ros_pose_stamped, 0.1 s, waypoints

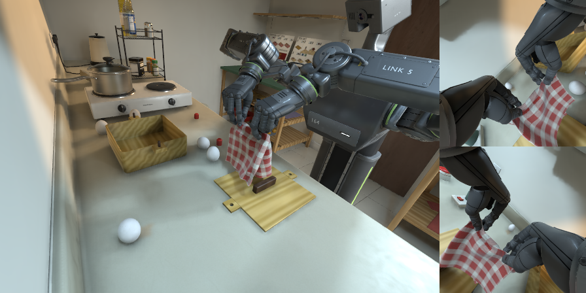R 521 -49 181, 13 15 -98, 95 26 16, 0, tips 16 27 104, 21 39 105, 5 37 105, -8 36 47, -18 35 42. L 518 29 182, 13 -14 -98, -96 23 -16, 0, tips 13 -28 105, 19 -40 105, 4 -41 104, -8 -36 47, -18 -35 42. Base. Camera 845 335 403, -50 -70 -52, -84 55 7
right_pose: {position: {x: 0.5208, y: -0.0487, z: 0.1812}, orientation: {x: 0.599, y: 0.795, z: 0.099, w: 0.007}}
right_gripper: {position: 0.0000}
right_thumb: {thumb_x: 0.0157, thumb_y: 0.0265, thumb_z: 0.1037}
right_index: {index_x: 0.0213, index_y: 0.0393, index_z: 0.1045}
right_middle: {middle_x: 0.0046, middle_y: 0.0372, middle_z: 0.1047}
right_ring: {ring_x: -0.0084, ring_y: 0.0361, ring_z: 0.0467}
right_little: {little_x: -0.0181, little_y: 0.0347, little_z: 0.0425}
left_pose: {position: {x: 0.5184, y: 0.0292, z: 0.1821}, orientation: {x: -0.615, y: 0.783, z: -0.094, w: 0.007}}
left_gripper: {position: 0.0000}
left_thumb: {thumb_x: 0.0134, thumb_y: -0.0282, thumb_z: 0.1045}
left_index: {index_x: 0.0194, index_y: -0.0399, index_z: 0.1048}
left_middle: {middle_x: 0.0038, middle_y: -0.0409, middle_z: 0.1044}
left_ring: {ring_x: -0.0085, ring_y: -0.0363, ring_z: 0.0468}
left_little: {little_x: -0.0183, little_y: -0.0352, little_z: 0.0423}
base: {forward: 0.0000, left: 0.0000, turn_left: 0.000}

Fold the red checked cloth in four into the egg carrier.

right_pose: {position: {x: 0.5335, y: -0.0975, z: 0.1876}, orientation: {x: 0.606, y: 0.791, z: 0.087, w: -0.007}}
right_thumb: {thumb_x: 0.0157, thumb_y: 0.0474, thumb_z: 0.0957}
right_index: {index_x: 0.0151, index_y: 0.0278, index_z: 0.0990}
right_middle: {middle_x: 0.0034, middle_y: 0.0278, middle_z: 0.0988}
right_ring: {ring_x: -0.0089, ring_y: 0.0356, ring_z: 0.0471}
right_little: {little_x: -0.0176, little_y: 0.0343, little_z: 0.0428}
left_pose: {position: {x: 0.5307, y: -0.0204, z: 0.1885}, orientation: {x: -0.616, y: 0.783, z: -0.087, w: -0.003}}
left_thumb: {thumb_x: 0.0157, thumb_y: -0.0514, thumb_z: 0.0951}
left_index: {index_x: 0.0165, index_y: -0.0286, index_z: 0.0997}
left_middle: {middle_x: 0.0042, middle_y: -0.0321, middle_z: 0.0991}
left_ring: {ring_x: -0.0086, ring_y: -0.0365, ring_z: 0.0468}
left_little: {little_x: -0.0180, little_y: -0.0352, little_z: 0.0422}
base: {forward: -0.0001, left: -0.0001, turn_left: 0.000}
